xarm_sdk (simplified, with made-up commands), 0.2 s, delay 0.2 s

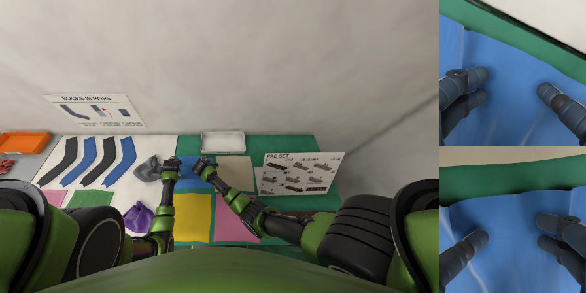R 473 92 823, -1 0 -100, -100 2 1, 46, tips 0 -32 145, 12 31 146, -12 31 147. L 469 269 824, -1 0 -100, 94 34 -1, 45, tips 0 32 146, 12 -30 147, -12 -30 146. Base. Head 0 58. Camera 101 1 1729, 53 0 -85, 0 -100 0
right.set_servo_cartesian([473.2, 91.9, 823.0, 179.5, -0.2, -91.4])
right.set_gripper_position(308)
right.move_thumb(0.0, -32.0, 145.3)
right.move_index(11.5, 30.7, 146.5)
right.move_middle(-11.5, 30.8, 146.6)
left.set_servo_cartesian([469.1, 269.1, 823.9, -179.7, 0.0, 109.9])
left.set_gripper_position(306)
left.move_thumb(0.0, 32.1, 145.6)
left.move_index(11.5, -30.5, 147.0)
left.move_middle(-11.5, -30.5, 146.2)
base.move(0.0, 0.0, 0.0)
head.move(0.0, 58.0)

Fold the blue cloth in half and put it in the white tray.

right.set_servo_cartesian([475.1, 92.6, 817.0, 178.1, 0.3, -91.4])
right.move_thumb(0.0, -32.2, 145.4)
right.move_index(11.5, 31.1, 146.6)
right.move_middle(-11.5, 31.4, 146.5)
left.set_servo_cartesian([471.7, 269.2, 817.4, -178.0, 0.2, 109.9])
left.set_gripper_position(310)
left.move_thumb(0.0, 32.4, 145.6)
left.move_index(11.5, -30.9, 147.0)
left.move_middle(-11.5, -30.5, 146.3)
